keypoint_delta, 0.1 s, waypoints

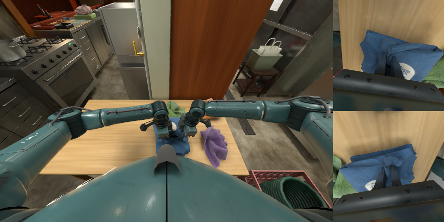R 83 537 301, -22 98 -1, 12 1 -99, 14. L -12 536 292, 7 100 0, -12 1 99, 15. Base. Head 0 49. Camera 1408, 0 75 66, 100 0 0

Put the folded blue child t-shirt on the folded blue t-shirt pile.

R501502496497500512502500485 L500503495499501513502501486 B500500500 E504499
